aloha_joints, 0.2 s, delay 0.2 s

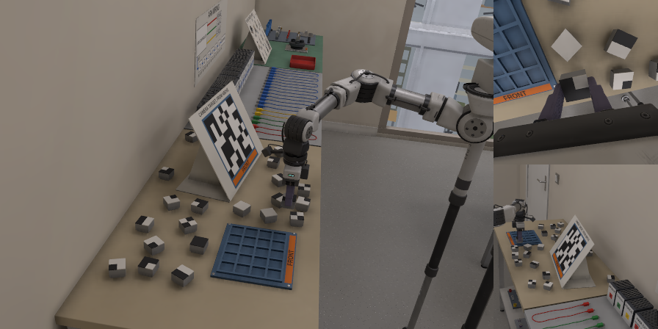R joints 29 99 -100 83 100 -82 67, 809 124 91, -1 0 -100, -24 -97 0, 40. Torso joints 683. Base. Camera 1043 1295 818, -7 -88 -47, -100 4 7
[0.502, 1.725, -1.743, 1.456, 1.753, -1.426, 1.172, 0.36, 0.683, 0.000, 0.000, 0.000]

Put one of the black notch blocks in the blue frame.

[0.182, 1.669, -1.743, 1.116, 1.736, -1.459, 1.121, 0.27, 0.683, 0.000, 0.000, 0.000]
